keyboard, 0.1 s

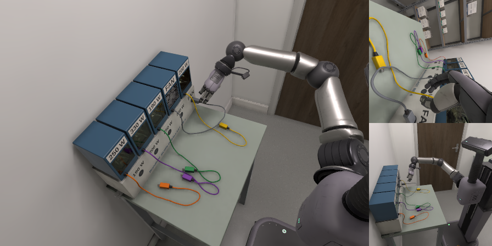R 3 603 617, -47 87 12, -48 -14 -87, 16, tips 13 27 103, 19 55 104, 5 55 104, -8 34 55. Base. Camera 1579, -10 77 63, 99 13 0

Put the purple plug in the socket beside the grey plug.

> a5 f2 s22 i1 z6 thumb -1 -8 2 index 1 4 2 middle 0 5 2 ring 0 0 1
